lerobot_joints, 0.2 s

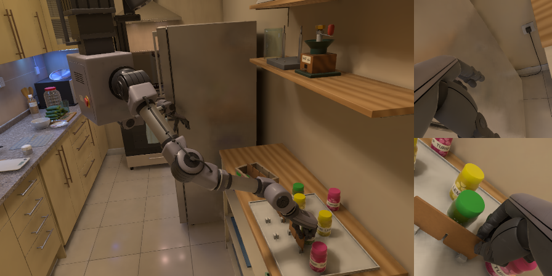R joints 1 47 57 46 -32 7, 394 -710 943, 0 0 -100, 87 -49 0, 0, tips 15 42 123, 21 53 125, 5 53 125, -11 40 61, -27 38 55. L joints 21 19 73 22 -58 -7, 592 425 1005, 0 0 -100, -100 0 0, 96, tips 15 12 123, 26 -105 124, 5 -106 125, -16 -106 122, -40 -102 103. Torso joints 675. Base. Camera -356 -1192 1699, 54 75 -38, 79 -60 -6
{"right_j1.pos": 1.1, "right_j2.pos": 46.5, "right_j3.pos": 56.8, "right_j4.pos": 46.2, "right_j5.pos": -31.9, "right_j6.pos": 7.3, "right_grip.pos": 0, "right_thumb_x.pos": 14.6, "right_thumb_y.pos": 42.0, "right_thumb_z.pos": 123.4, "right_index_x.pos": 21.0, "right_index_y.pos": 53.5, "right_index_z.pos": 124.8, "right_middle_x.pos": 5.0, "right_middle_y.pos": 53.3, "right_middle_z.pos": 125.0, "right_ring_x.pos": -11.4, "right_ring_y.pos": 40.2, "right_ring_z.pos": 60.6, "right_little_x.pos": -27.2, "right_little_y.pos": 37.9, "right_little_z.pos": 55.1, "left_j1.pos": 21.3, "left_j2.pos": 19.4, "left_j3.pos": 72.8, "left_j4.pos": 22.2, "left_j5.pos": -58.2, "left_j6.pos": -6.7, "left_grip.pos": 100, "left_thumb_x.pos": 15.0, "left_thumb_y.pos": 12.0, "left_thumb_z.pos": 123.1, "left_index_x.pos": 25.9, "left_index_y.pos": -105.4, "left_index_z.pos": 124.4, "left_middle_x.pos": 5.0, "left_middle_y.pos": -106.2, "left_middle_z.pos": 125.3, "left_ring_x.pos": -16.1, "left_ring_y.pos": -106.3, "left_ring_z.pos": 121.7, "left_little_x.pos": -39.7, "left_little_y.pos": -102.0, "left_little_z.pos": 103.2, "t1.pos": 675.4, "forward.pos": 0.0, "left.pos": 0.0, "turn_left.pos": 0.0}

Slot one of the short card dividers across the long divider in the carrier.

{"right_j1.pos": -3.2, "right_j2.pos": 48.9, "right_j3.pos": 63.5, "right_j4.pos": 44.1, "right_j5.pos": -33.5, "right_j6.pos": 14.3, "right_grip.pos": 0, "right_thumb_x.pos": 21.6, "right_thumb_y.pos": 78.8, "right_thumb_z.pos": 101.4, "right_index_x.pos": 19.0, "right_index_y.pos": 33.3, "right_index_z.pos": 114.7, "right_middle_x.pos": 5.0, "right_middle_y.pos": 33.2, "right_middle_z.pos": 113.0, "right_ring_x.pos": -11.4, "right_ring_y.pos": 40.2, "right_ring_z.pos": 58.5, "right_little_x.pos": -27.2, "right_little_y.pos": 37.9, "right_little_z.pos": 54.1, "left_j1.pos": 21.3, "left_j2.pos": 19.5, "left_j3.pos": 72.8, "left_j4.pos": 22.2, "left_j5.pos": -58.2, "left_j6.pos": -6.6, "left_grip.pos": 100, "left_thumb_x.pos": 15.0, "left_thumb_y.pos": 11.9, "left_thumb_z.pos": 123.1, "left_index_x.pos": 25.9, "left_index_y.pos": -105.4, "left_index_z.pos": 124.4, "left_middle_x.pos": 5.0, "left_middle_y.pos": -106.2, "left_middle_z.pos": 125.3, "left_ring_x.pos": -16.1, "left_ring_y.pos": -106.3, "left_ring_z.pos": 121.7, "left_little_x.pos": -39.7, "left_little_y.pos": -102.0, "left_little_z.pos": 103.2, "t1.pos": 675.5, "forward.pos": 0.1, "left.pos": 0.1, "turn_left.pos": 0.0}
